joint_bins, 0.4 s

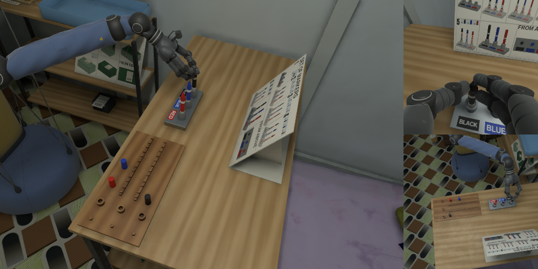R joints 25 -6 -46 82 35 -58 96, 909 211 153, 77 11 -63, 11 -99 -3, 6, tips 0 -12 176, 15 13 178, -15 19 178. Torso joints 876. Base. Camera 1149 -723 886, -12 64 -76, 96 28 8

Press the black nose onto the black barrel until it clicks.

127 127 129 125 126 132 129 0 128 124 130 128 131 128 128 132 129 128 128 128 128
